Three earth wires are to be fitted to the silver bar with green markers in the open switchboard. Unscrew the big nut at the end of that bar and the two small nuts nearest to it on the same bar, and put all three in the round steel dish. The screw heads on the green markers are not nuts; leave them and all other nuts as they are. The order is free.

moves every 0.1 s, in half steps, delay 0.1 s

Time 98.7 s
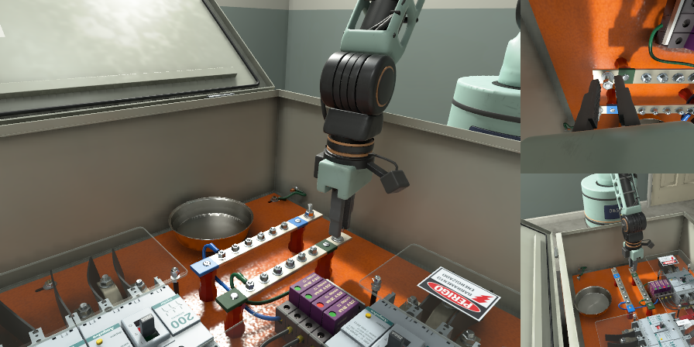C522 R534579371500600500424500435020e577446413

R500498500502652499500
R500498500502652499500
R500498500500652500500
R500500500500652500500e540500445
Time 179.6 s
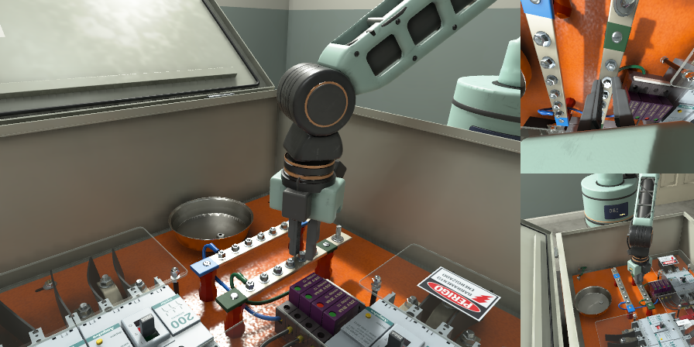C522 R518581357500600500592500462010e592469383

R500498500500366500500
R500498500500360500497
R500498500500358500500e482484521
R500498500500358500500
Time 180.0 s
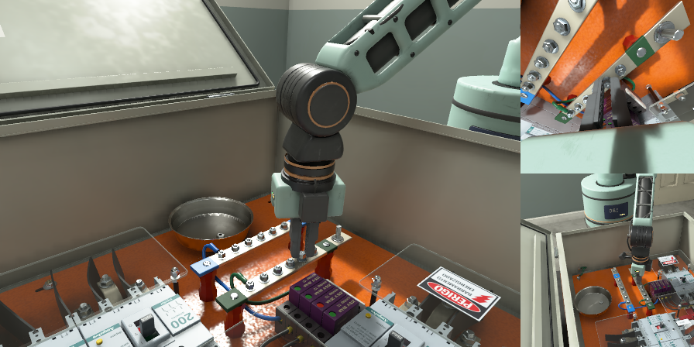C522 R518581358500600501598500522009e590467386

R500498500500360500500
R502498499499360498500
R502498499499360498500
R502498499499358498500
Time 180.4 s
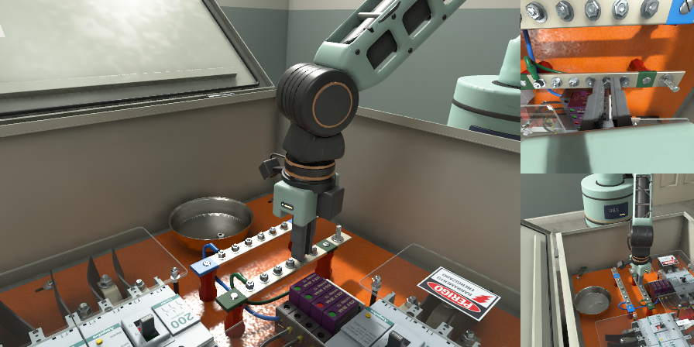C522 R518581357500600501547500588009e586464391

R503498501500358500500
R503498501500358500500
R503498501500360500500
R503498501499360498500
